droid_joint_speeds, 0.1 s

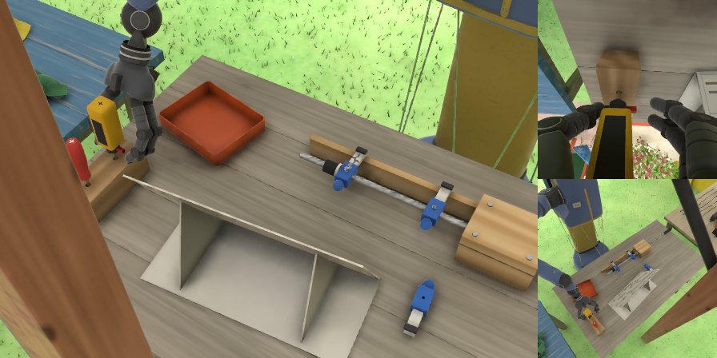R joints 109 49 -122 93 -44 -8 35, 980 -380 116, 54 8 -84, -14 99 1, 71, tips 0 -48 175, 15 46 177, -15 46 176. Torso joints 680. Camera 1431 461 1043, -47 -44 -76, -65 76 -4

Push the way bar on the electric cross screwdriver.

[0.07, 0.20, 0.01, 0.13, -0.05, 0.00, -0.09, 0.57, 0.000, 0.000, 0.000, 0.000, -0.010, -0.020, 0.000, -0.010, -0.020, 0.000]
